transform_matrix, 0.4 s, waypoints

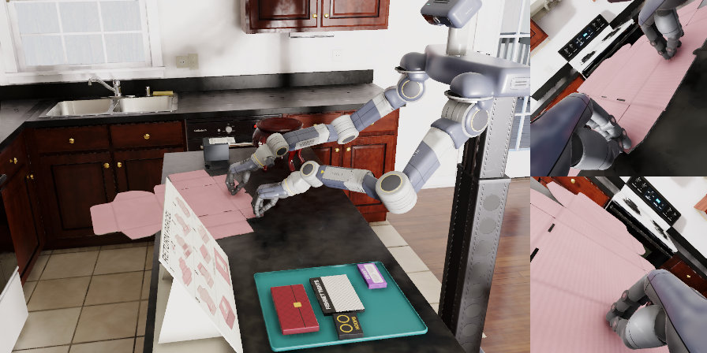R 735 -179 16, 26 0 -97, 97 -1 26, 0, tips 15 47 122, 22 51 126, 5 50 124, -12 51 122, -27 53 109. L 650 7 16, 32 -10 -94, -90 29 -33, 0, tips 13 -52 121, 22 -47 124, 4 -53 126, -12 -51 122, -27 -53 110. Base. Camera 758 1514 750, -8 -93 -37, -100 9 -2
right matrix: 0.008 0.965 0.262 0.735 1.000 -0.008 -0.001 -0.179 0.001 0.262 -0.965 0.016; gripper: 0.000; thumb: 0.015 0.047 0.122; index: 0.022 0.051 0.126; middle: 0.005 0.050 0.124; ring: -0.012 0.051 0.122; little: -0.027 0.053 0.109
left matrix: -0.310 -0.897 0.316 0.650 -0.951 0.293 -0.102 0.007 -0.001 -0.332 -0.943 0.016; gripper: 0.000; thumb: 0.013 -0.052 0.121; index: 0.022 -0.047 0.124; middle: 0.004 -0.053 0.126; ring: -0.012 -0.051 0.122; little: -0.027 -0.053 0.110
base: 0.000 0.000 0.000

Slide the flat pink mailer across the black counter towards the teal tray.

right matrix: -0.044 0.971 0.234 0.711 0.999 0.042 0.013 -0.144 0.003 0.234 -0.972 0.010; thumb: 0.019 0.071 0.107; index: 0.019 0.033 0.117; middle: 0.005 0.042 0.120
left matrix: -0.306 -0.907 0.288 0.625 -0.952 0.292 -0.092 0.040 0.000 -0.302 -0.953 0.009; gripper: 0.001; thumb: 0.015 -0.058 0.116; index: 0.022 -0.042 0.122; middle: 0.004 -0.046 0.123; little: -0.028 -0.053 0.109
